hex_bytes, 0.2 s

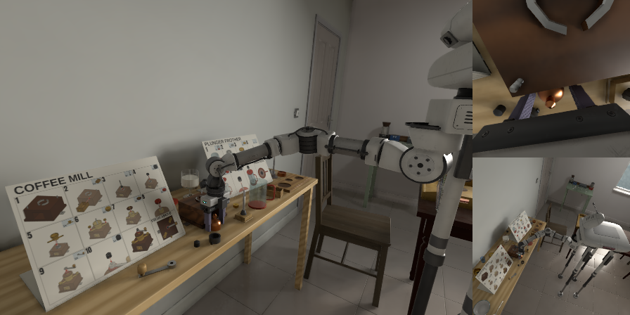R -65 473 854, 0 100 -1, 60 1 80, 65. Base. Camera 490, 1 24 97, 100 -3 0

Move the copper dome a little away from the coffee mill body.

800800800800800800725800800800
